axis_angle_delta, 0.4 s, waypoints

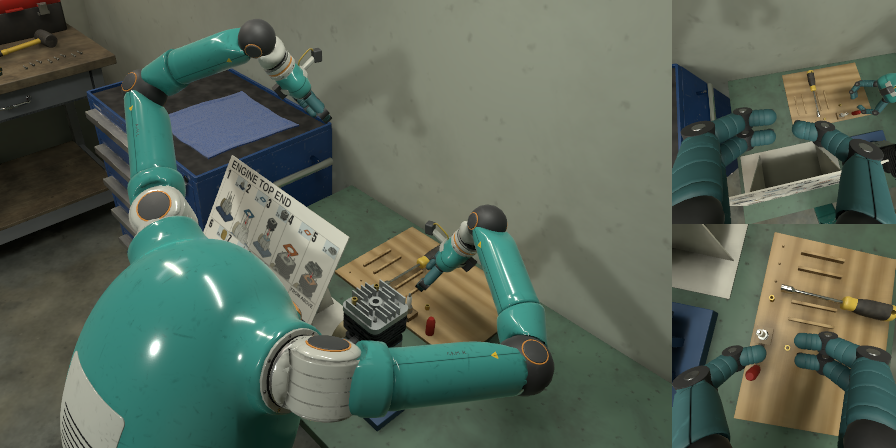R 527 -43 115, -6 49 -87, 97 25 7, 27, tips 0 -26 129, 12 18 131, -12 18 131. L 476 254 407, 56 -14 -81, -23 -97 0, 15, tips 0 17 129, 12 -16 131, -12 -16 130. Base. Camera -289 -682 1017, 52 61 -60, 76 -65 0

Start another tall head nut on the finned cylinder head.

right gripper: 1.7; thumb: 0.0 0.8 -0.1; index: 0.0 -0.4 -0.1; middle: 0.0 -0.4 -0.1
left position: 0.0 0.0 0.0; thumb: 0.0 0.0 0.0; index: 0.0 0.0 0.0; middle: 0.0 0.0 0.0
base: 0.0 0.0 0.0
